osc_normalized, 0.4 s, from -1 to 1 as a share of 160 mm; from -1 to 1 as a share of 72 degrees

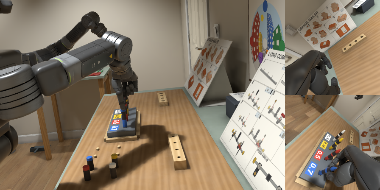R 494 -89 120, 0 -2 -100, 5 100 -2, 3, tips 14 33 124, 16 58 125, 6 44 72, -10 40 63, -21 39 57. L 444 418 214, 0 0 -100, -100 0 0, 15, tips 17 -26 107, 17 -68 108, 6 -43 74, -9 -40 66, -21 -39 59. Base. Camera 581 -996 371, -2 97 -24, 100 0 -10

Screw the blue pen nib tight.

[-0.002, 0.000, 0.000, 0.003, -0.003, -0.539, 1.00, 0.000, 0.000, 0.000, 0.002, -0.007, -0.002, 0.000, 0.001, -0.018, 0.001, 0.002, -0.026, 0.000, 0.006, -0.017, -0.001, -0.001, 0.001, 0.000, 0.000, 0.000, 0.70, 0.000, 0.000, 0.000, 0.000, 0.000, 0.000, 0.000, 0.000, 0.000, 0.000, 0.000, 0.000, 0.000, 0.000, 0.000, 0.000, 0.000, 0.000]
